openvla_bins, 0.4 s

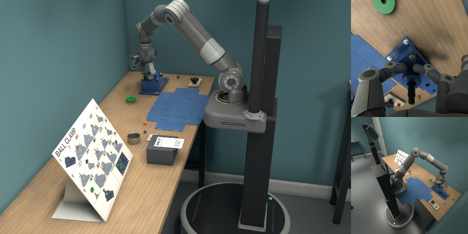R -161 -225 2353, 1 89 46, -54 -38 75, 13, tips 0 -19 158, 30 124 157, 0 18 160, -30 125 157. Base. Camera 953, -1 -89 -45

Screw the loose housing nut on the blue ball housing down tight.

106 132 119 128 128 128 20 128 128 128 128 128 128 128 129 128 128 128 128 127 128 128
